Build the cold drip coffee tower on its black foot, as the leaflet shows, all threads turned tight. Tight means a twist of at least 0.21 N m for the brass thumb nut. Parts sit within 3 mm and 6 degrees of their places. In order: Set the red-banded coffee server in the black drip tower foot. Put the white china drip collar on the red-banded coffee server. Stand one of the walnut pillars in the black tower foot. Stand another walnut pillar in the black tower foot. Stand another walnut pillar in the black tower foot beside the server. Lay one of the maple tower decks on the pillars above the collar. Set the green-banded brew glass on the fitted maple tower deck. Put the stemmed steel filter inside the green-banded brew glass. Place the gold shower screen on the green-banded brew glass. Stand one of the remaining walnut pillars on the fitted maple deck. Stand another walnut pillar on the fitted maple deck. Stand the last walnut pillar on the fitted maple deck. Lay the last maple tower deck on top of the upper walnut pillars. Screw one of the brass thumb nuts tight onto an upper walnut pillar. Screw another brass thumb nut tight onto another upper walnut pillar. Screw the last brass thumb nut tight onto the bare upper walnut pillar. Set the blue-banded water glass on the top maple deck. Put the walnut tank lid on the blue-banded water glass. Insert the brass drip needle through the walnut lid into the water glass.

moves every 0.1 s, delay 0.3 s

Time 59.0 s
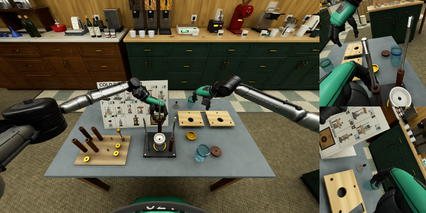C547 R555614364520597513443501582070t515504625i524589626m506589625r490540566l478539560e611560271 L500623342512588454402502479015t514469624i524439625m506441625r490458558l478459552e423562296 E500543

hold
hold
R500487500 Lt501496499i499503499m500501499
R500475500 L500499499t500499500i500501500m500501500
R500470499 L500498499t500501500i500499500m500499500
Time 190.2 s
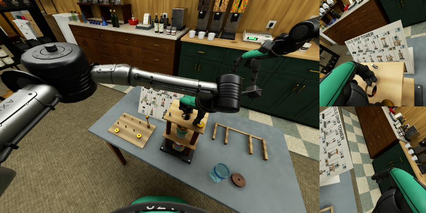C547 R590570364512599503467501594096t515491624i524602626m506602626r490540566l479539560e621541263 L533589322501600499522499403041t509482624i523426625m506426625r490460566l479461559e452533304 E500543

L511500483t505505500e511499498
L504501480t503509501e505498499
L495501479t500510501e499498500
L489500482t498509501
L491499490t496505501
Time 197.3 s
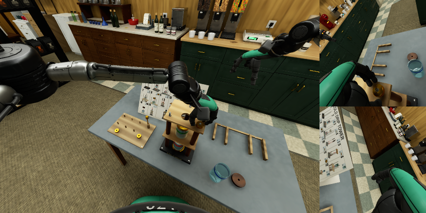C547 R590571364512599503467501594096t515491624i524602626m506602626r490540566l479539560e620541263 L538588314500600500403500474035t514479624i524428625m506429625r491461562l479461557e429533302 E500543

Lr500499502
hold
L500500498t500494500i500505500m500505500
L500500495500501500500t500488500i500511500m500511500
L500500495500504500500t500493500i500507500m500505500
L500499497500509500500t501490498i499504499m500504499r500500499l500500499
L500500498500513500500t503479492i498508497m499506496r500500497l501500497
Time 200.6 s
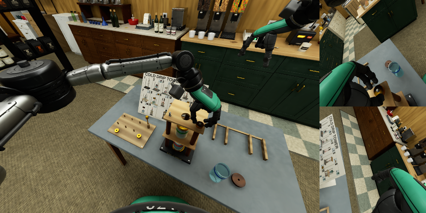C547 R590549364512599503467501594096t515491624i524602626m506602626r490540566l479539560e618536268 L537583313500600500407500536024t523472624i525430625m505436624r490459556l478458551e434540303 E500543

L452496519500491500500r500500504l500500502
L451503520500492500500r500500502l500500502
L452506519499493501500r500500502e465504484
L452507519499493501500l500500502e467503482
L452507520500493500500e469504481
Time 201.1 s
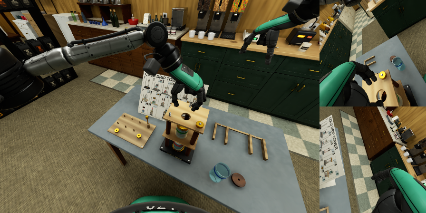C547 R590548364512599503467501594096t515491624i524602626m506602626r490540566l479539560e617536269 L519571320501600501402500520042t516482624i524425625m506425625r490460564l479461556e418534299 E500543

L452507520500493500500e471504480
L453509519500493501500
L454512518500492501500
L460524516500491500500
L468535513500491500500
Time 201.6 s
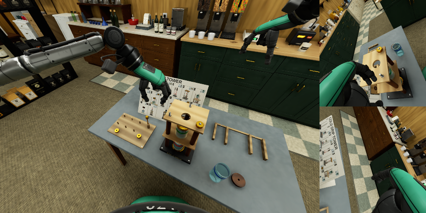C547 R590548364512599503467501594096t515491624i524602626m506602626r490540566l479539560e617536269 L493575331501600500400501507042t515482624i524425625m506425625r490460566l478461559e400537289 E500543

L476543510500491501500
L483548507500491501500e492512490
L489550505500491500500e495512492
L492551503500492500500e497514494
L494551502501492500500e499516495
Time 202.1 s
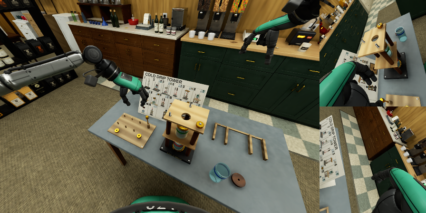C547 R590548364512599503467501594096t515491624i524602626m506602626r490540566l479539560e618536269 L473590339500600500400500490042t515482624i524425625m506425625r490460566l478461559e390543280 E500543

L496553501501492500500e501517497
L498551500501492500500e504516499
L499552500500493500500e506518500
L500551500500493500500e508519501
L500551499501493500500e509519502
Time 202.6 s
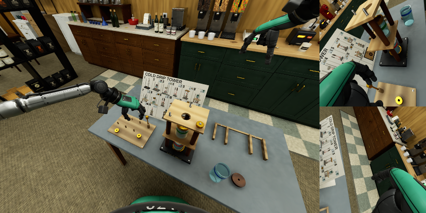C547 R590548364512599503467501594096t515491624i524602626m506602626r490540566l479539560e617536269 L469618341501600500403500475042t515482624i524425625m506425625r490460566l478461559e389551277 E500543

L500542499501494500500
L500532500501496500500
L500517500
hold
hold
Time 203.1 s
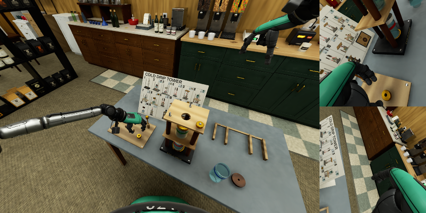C547 R590548364512599503467501594096t515491624i524602626m506602626r490540566l479539560e617536268 L469645341500600500407500463042t515482624i524425625m506425625r490460566l478461559e394561278 E500543

hold
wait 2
L500499501
L500499502
hold
hold
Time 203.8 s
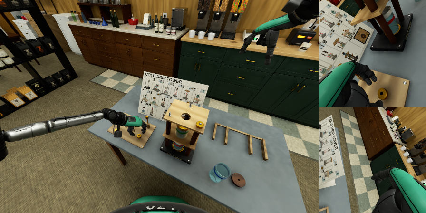C547 R590548364512599503467501594096t515491624i524602626m506602626r490540566l479539560e617536269 L469649341501600501408501461042t515482624i524425625m506425625r490460566l478461559e395563278 E500543

hold
L500508499500499500500
L500517499
L500521499499499500500
L500519500
L500512499
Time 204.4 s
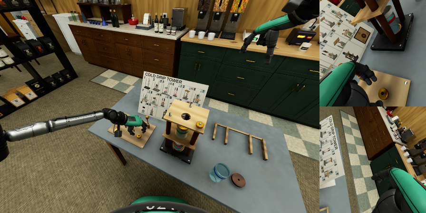C547 R590548364512599503467501594096t515491624i524602626m506602626r490540566l479539560e617536269 L469650342501600501408501461042t515482624i524425625m506425625r490460566l478461559e395564278 E500543

hold
hold
L500500500t500498500i500502500m500502500
L500501500501500500500t500493500i500508500m500507500
L500502500t500489500i500511500m500511500
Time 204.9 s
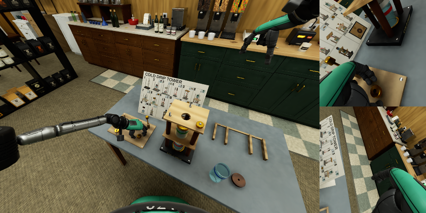C547 R590548364512599503467501594096t515491624i524602626m506602626r490540566l479539560e617536269 L469658341501600500408500460042t515482624i524425625m506425625r490460566l478461559e398568278 E500543

Lt500490500i500511500m500511500
Lt500491500i500505500m500509500
L500500500t500501500i500499500m500504500
Lt500499500i499502500m500500499
Lt500495499i499505499m500501499r500500498l501500498
Li499504499r500500497
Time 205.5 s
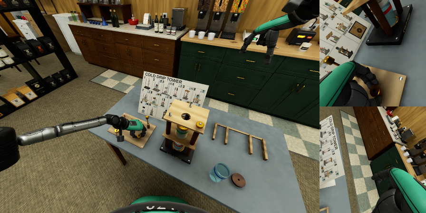C547 R590548364512599503467501594096t515491624i524602626m506602626r490540566l479539560e617536269 L469659342501600500408501460021t515473624i524436626m506437625r490460566l478461559e398568278 E500543

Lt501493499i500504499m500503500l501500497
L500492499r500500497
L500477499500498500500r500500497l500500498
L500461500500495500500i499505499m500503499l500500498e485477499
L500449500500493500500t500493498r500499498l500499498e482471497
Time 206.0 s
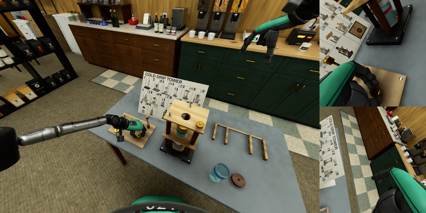C547 R590548364512599503467501594096t515491624i524602626m506602626r490540566l479539560e617536269 L469659342501600500408501460021t515472624i524436625m506437625r490460563l479461557e398568278 E500543

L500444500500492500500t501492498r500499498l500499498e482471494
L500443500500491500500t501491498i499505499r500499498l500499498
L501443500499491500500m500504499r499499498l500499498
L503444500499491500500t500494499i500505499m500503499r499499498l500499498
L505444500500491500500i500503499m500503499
